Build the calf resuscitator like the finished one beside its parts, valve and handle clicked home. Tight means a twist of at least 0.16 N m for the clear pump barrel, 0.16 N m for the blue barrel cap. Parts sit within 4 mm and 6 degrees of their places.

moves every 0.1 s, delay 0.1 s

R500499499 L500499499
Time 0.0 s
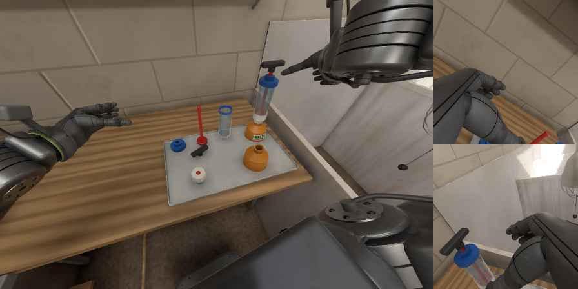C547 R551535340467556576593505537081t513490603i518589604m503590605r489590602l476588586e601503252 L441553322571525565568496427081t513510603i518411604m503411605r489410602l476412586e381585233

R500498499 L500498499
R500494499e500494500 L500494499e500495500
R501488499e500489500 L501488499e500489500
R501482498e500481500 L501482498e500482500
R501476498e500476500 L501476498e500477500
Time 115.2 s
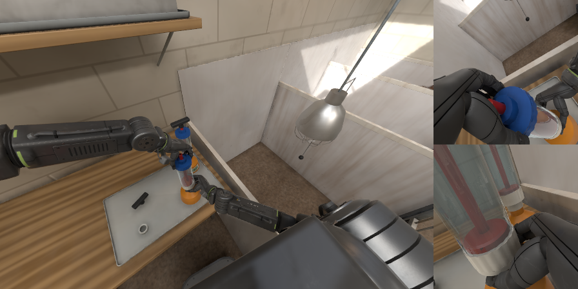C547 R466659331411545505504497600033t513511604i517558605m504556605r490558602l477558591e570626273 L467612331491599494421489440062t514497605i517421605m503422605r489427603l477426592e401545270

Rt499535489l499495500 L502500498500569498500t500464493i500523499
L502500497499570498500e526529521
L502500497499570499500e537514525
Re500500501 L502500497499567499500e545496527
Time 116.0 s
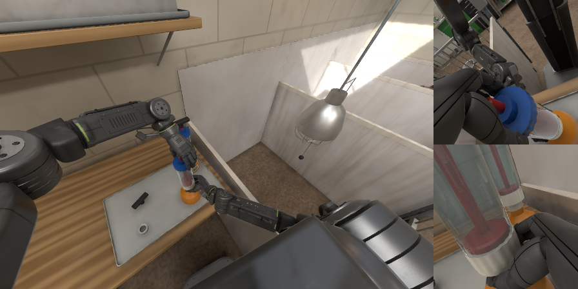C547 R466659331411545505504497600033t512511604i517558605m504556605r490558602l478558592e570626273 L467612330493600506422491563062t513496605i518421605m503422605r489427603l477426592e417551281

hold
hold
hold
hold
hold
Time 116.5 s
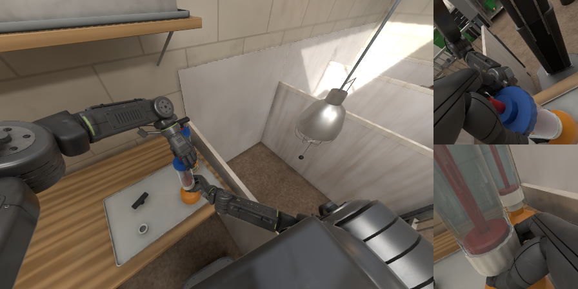C547 R466658331411545505505497600033t512511604i517558605m504556605r490558602l478558592e570626273 L467612330493600506427491568062t513496605i518421605m503422605r489427603l477426592e422548283

hold
L501499498
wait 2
Lt502465494i498523499
Ri501487497m500491496l497496499
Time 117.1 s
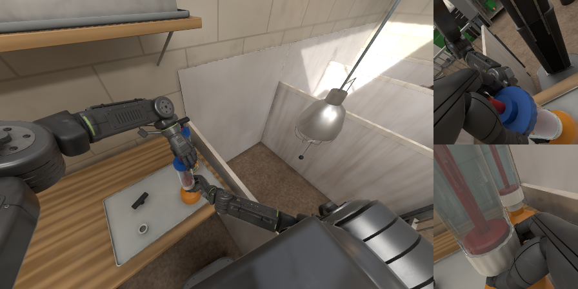C547 R466658331411545505504497600033t512511604i517558605m504556605r490558602l478558592e570626273 L467612330493600506427491568062t513496605i518421605m503422605r489427603l477426592e422548283

hold
Lt502468495i499521499m501512498
Lt501485500i499509501m501505500
L500499498500498500500t500501500i500499500m500499500
L500499498500497500500i500499500r500499500l500499500
L500499499500495500500t500501500i500498500m500498500r500497500l501500500
L499500499500488500500t500501500i500498500m500498500r500496500l500499500e494496497
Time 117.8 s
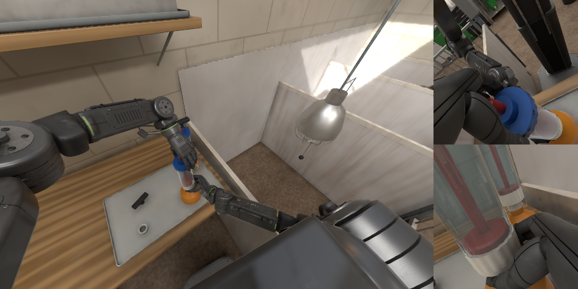C547 R466659331411545505504497600033t512511604i518557605m504556605r490558602l478558591e570626273 L467612330493600506426491566067t513499605i518420605m503421605r489427603l477426592e421548283

L499500499500477500500t500502500i500496500m500496500r500495500l500496499
L499500499500462500500t500510499i500492499m500491500r500487500l499489495e472497486
L499499499501447500500t500513497r500489500l500490496e462499481
L499499499501437500500t500508498r500491499
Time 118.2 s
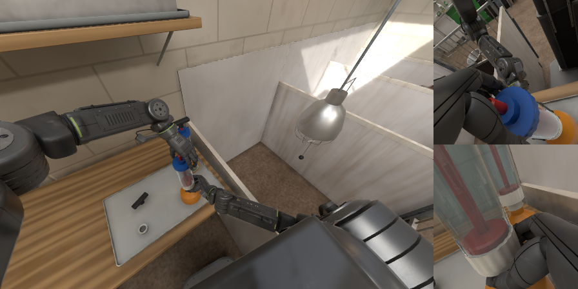C547 R466659331411545505504497600033t512511604i519557605m504556605r490558602l478558591e570626273 L467612330491599504410490542081t513507604i518412605m503414606r489416603l477419589e417546280

L500498499501433499500t500502500l499494497e471473477
L500498499501432499500
Rt501536489i499488496r499497500l496496500 L501499499501432499500
L501499498501442498500e521444492
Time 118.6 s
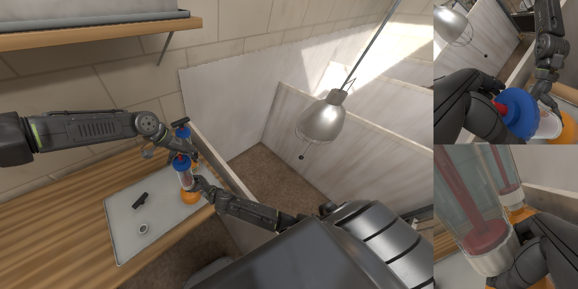C547 R467659331411545505504497600033t512511604i518557605m504556605r490558602l478558591e571626273 L467613330489599497406489467081t513512603i518410604m503411606r489410602l476412586e408539274

L501498498501457498500
L501498498500469498500
L500499499500476499500
L499499499500478500500
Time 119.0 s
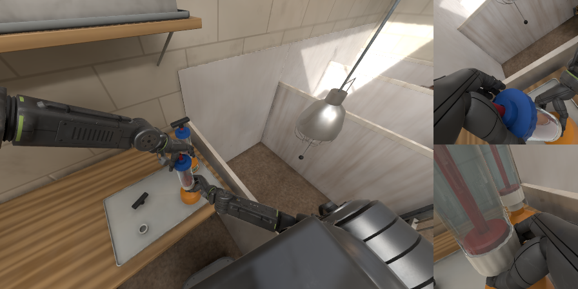C547 R466659331411545505504497600033t512511604i518557604m504556605r490559602l478558591e570626273 L467612330494600493436490424081t513511603i518410604m503411606r489410602l476412586e419518272

L499499499500479500500e542474500
L499499498500478500500e531483499
L499500498499474500500e518492499
L500500499500470500500e501502501
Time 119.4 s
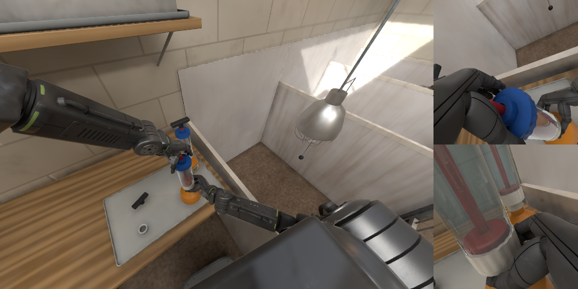C547 R466658331411545505504497600033t512511604i518557604m504556605r490559602l477558591e570626273 L467612330495600491454490412081t513511603i518410604m503411606r489410602l476412586e429512271

L500499500501468500500e487510503
L500499501502466500500e480517505
L500499500501456500500e478526509
L499499500501445500500e480536514
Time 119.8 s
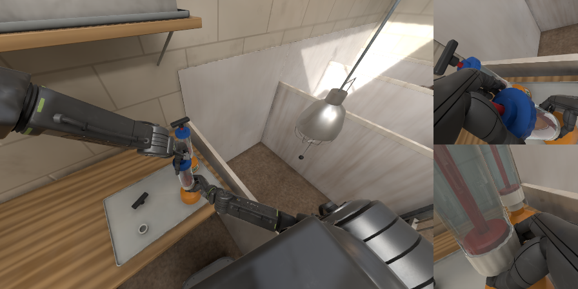C547 R466658331411545505504497600033t512511604i518557604m504556605r490559602l477558591e570626273 L467612330499600490489490401081t513511603i518410604m503411606r489410602l476412586e428513272

L499499499500436500500e486544519
L498499499500433500500
L499499497500439500500e514528518
L500500497500450501500e515525515
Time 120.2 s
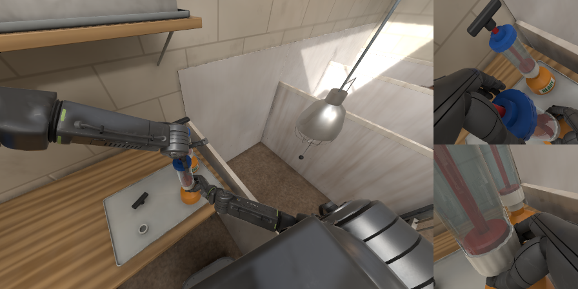C547 R466658331411545505504497600033t512511604i518557604m504556605r490559602l477558591e571626273 L467612330507600493563490423081t513511603i518410604m503411606r489410602l476412586e425527278

L501500497500467501500
hold
hold
Ri500488497r500496499l495496500
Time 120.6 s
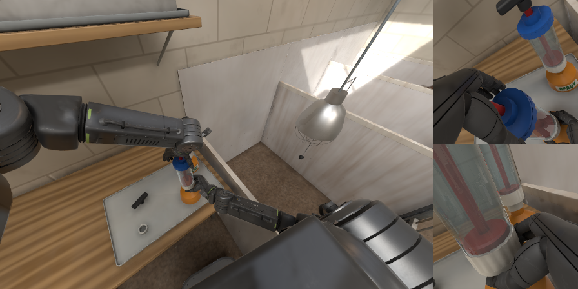C547 R466658331411545505504497600033t512511604i518557604m504556605r490559602l478558591e570626273 L467612330508600495582491444081t513511603i518410604m503411606r489410602l476412586e427531281

hold
hold
L500499499500501500500t500490501i500505501m500504499r500506500l501504502
L499499499500502500500
L499499499500503500500i500505501m500505500r500505500
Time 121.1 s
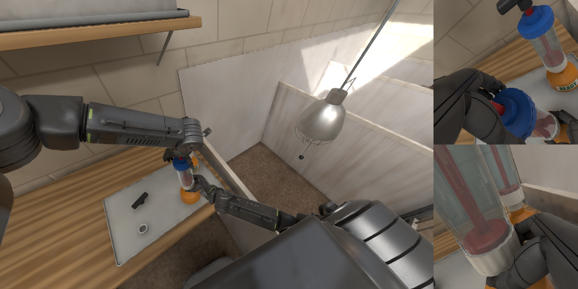C547 R466658331411545505504497600033t512511604i518558605m504556605r490558602l478558591e570626273 L467612330508600495582491444079t513505604i518414605m503413605r489414602l477414587e427531281

L499500499500503500500t500494500i500506500m500506500r500505500
L500500498500503500500t500493500m500506500r500506500
L500500498500503500500t500498500i500504500m500506500r500505500
L500499499500503500500i500499500m500506500r500505500l499496498e500497499
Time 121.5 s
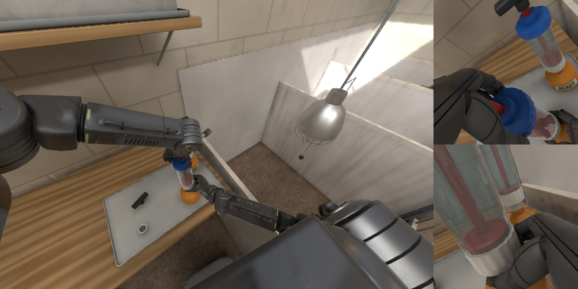C547 R466658331411545505504497600033t512511604i518558605m504556605r490558602l478558591e570626274 L467612330507600494580491441066t513499604i518420605m503420605r489422602l477416588e427531281

L500499499500503500500t499490501i500505501m500502501r500505500
L500499499500504500500t500474498i500512501m500504500l500498499
L500499499500506500500t501462494i499519500m500509500l500501501
L500500499500515500500t502461492i499521500m501512499
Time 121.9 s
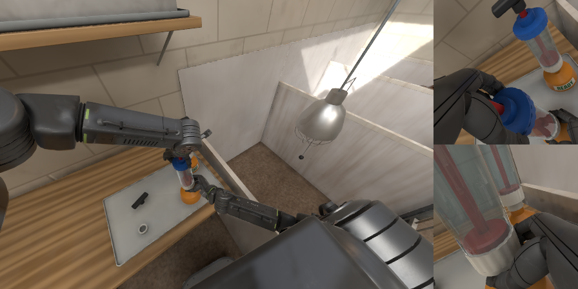C547 R466658331411545505504497600033t512511604i518558605m504556605r490558602l478558591e570626273 L467612330507600494578491438063t514496605i518420605m503420605r489426602l476412586e427530280

L500500499500527499500t501462492i499522499r500506500
L499500499500543499500
L499500499500555499500e457512485
L500500499500564500500r501504500
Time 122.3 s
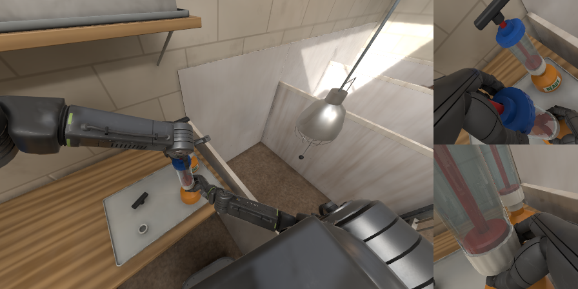C547 R466658331411545505504497600033t513511604i518558605m504556605r490558602l478558591e570626274 L467612330504599491546490412062t514496605i518421605m503421605r489427602l476414587e419530277

L500500499501567500500
L500500498501569499500
L500500498501568499500
Rl494496500 L500500499501567499500
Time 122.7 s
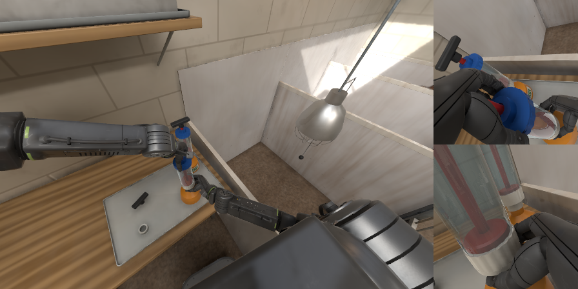C547 R467658331411545505504497600033t513511604i518558605m504556605r490558602l478558591e571626274 L467612330497599489480489403062t514496605i518421605m503420605r489426602l476414587e409534273

L500500500501565499500
L500500501501565499500
L500500500500566499500
L500500499500568498500e506547511
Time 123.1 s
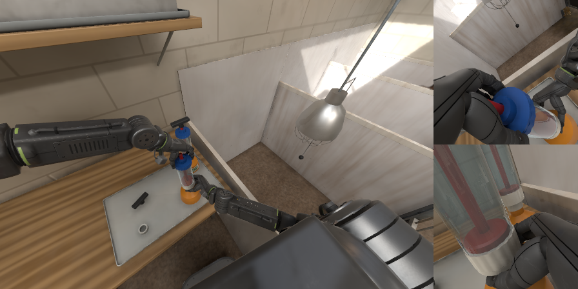C547 R466658331411545505504497600033t513511604i518558605m504556605r490558602l477558592e571626274 L467612330490599494419489442062t514496605i518421605m503420605r489426602l476414587e402541270

L501500498499569498500e520537518
L502500498499569498500e531524523
Re498501499 L502501498499569498500e542506527
L502500498499562499500t499463492l500501500e546492526
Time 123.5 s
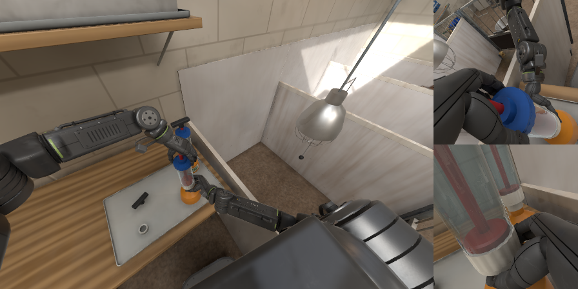C547 R467658331411545505504497600033t513511604i518558605m504556605r490558602l477558591e571626273 L467613330490599503404490525062t514495605i518421605m503420605r489426602l476414587e409555277

L502500498499552499500e547476522
L502500499500535500500e536476514
Rl493497500 L501500499i499522500l500505503
L500500499500507500500l501510505
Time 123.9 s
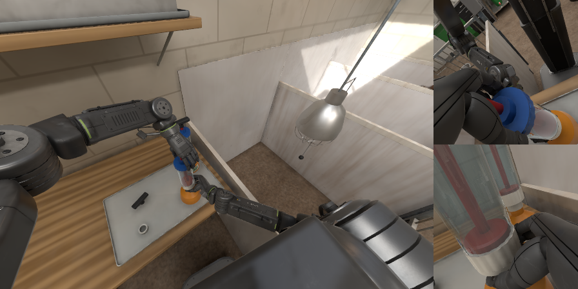C547 R466658331411545505504497600033t513511604i518558605m504556605r490558602l477558592e570626273 L467612330493600506425490565062t513496605i518421605m503421605r489426602l476415587e419549282

hold
Lr501505500l500501500
Ll500502501
Lt500477498i499513501m501507500r500503500
L500500499500499500500t500496500i500502500m500501500r500501500l500499500
L500500499500498500500t500501500i500499500m500499500r500499500
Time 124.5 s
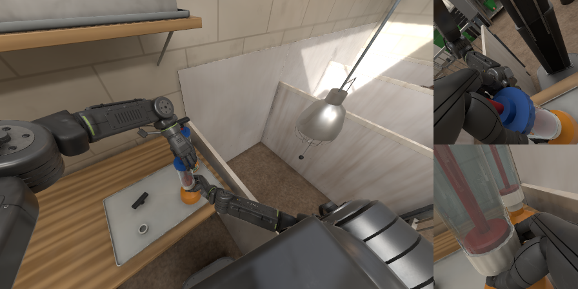C547 R467658331411545505504497600033t513511604i518558605m504556605r490558602l477558592e570626273 L467612330493600506427490567063t513496605i518420605m503420605r489426602l477425592e422547283

L500500499500496500500t500501500i500498500m500498500r500498500l500497499
L500500499500491500500t500501500i500498500m500498500r500497500l500497499
L500500499500482500500t500501500i500498500m500497500r500497500l500497499
L500500499500469500500t500507499i500494499m500493500r500493500l500494497
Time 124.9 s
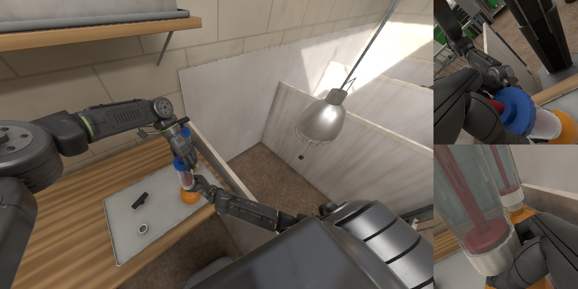C547 R466658331411545505504497600033t513511604i518558605m504556605r490558602l477558592e570626273 L467613330492600506424490564068t513499604i518418605m503418605r489424602l477422591e421547282

L499499499500453500500t500514498i500493499m500493500r500491500l500492496e465499482
L499499499500441500500t500511498i499495499r500489500
L499498499501434499500t500505499r500493500l499494497
L500498499501431499500t500499500r500496500e480462479
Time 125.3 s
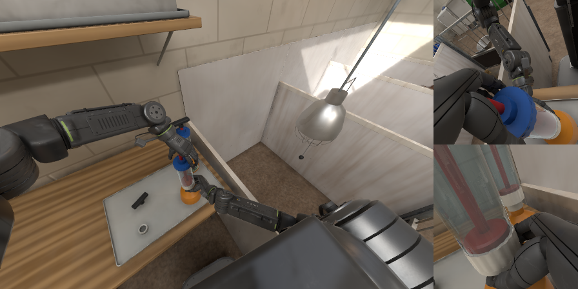C547 R466658331411545505504497600033t513511604i518558605m504556605r490558602l478558592e570626273 L467613330489599502403489523081t513512603i518411604m503411605r489414602l477415588e412546278

L501498499501430499500
L502498499501436498500
L501499498501450498500
L500499498501464498500
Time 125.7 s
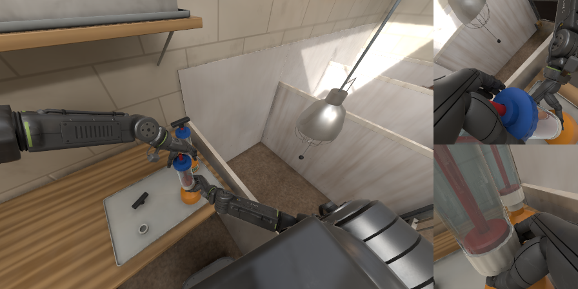C547 R467658331411545505504497600033t513511604i518558605m504556605r490558602l477558591e571626273 L467613330490599495415489448081t513511603i517411604m503411605r489410602l476412586e410530272

L499499499500472499500
L499499500500475500500e546468500
L499499499500476500500e539477500
L499499499500476500500e529485499
